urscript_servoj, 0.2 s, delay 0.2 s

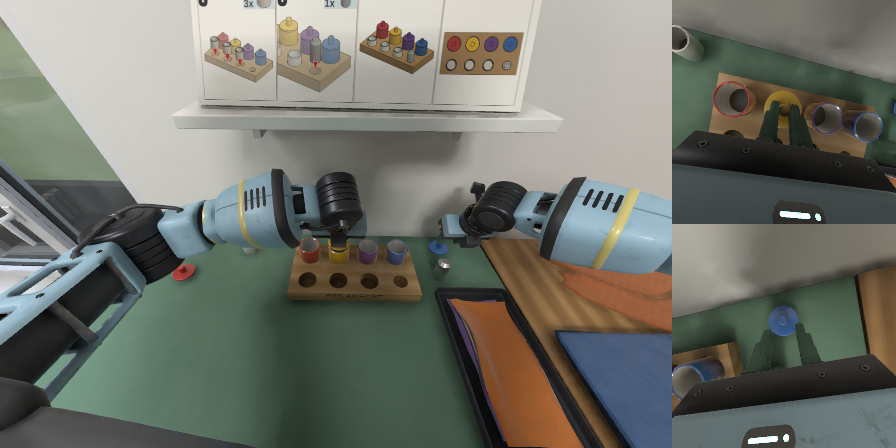R joints 120 39 -108 88 71 -56 51, 654 -231 71, 46 4 -89, 11 -99 1, 32. L joints 103 20 -79 97 -129 93 -101, 581 59 108, 46 5 -89, 11 -99 0, 15. Torso joints 414. Base. Head 8 42. Camera 193 12 507, 74 10 -67, 14 -99 0
servoj([2.0860, 0.6860, -1.8766, 1.5394, 1.2428, -0.9758, 0.8884]) # right
rq_move(181) # right
servoj([1.7961, 0.3419, -1.3842, 1.6856, -2.2515, 1.6186, -1.7595]) # left
rq_move(221) # left
set_torso([0.414])
set_base([0.000, 0.000, 0.0000])
set_head([0.1403, 0.7328])

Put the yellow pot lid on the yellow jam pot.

servoj([1.7866, 0.3421, -1.3922, 1.6819, -2.2614, 1.6072, -1.7575]) # left
rq_move(229) # left
set_base([0.000, 0.000, -0.0001])
set_head([0.1410, 0.7338])
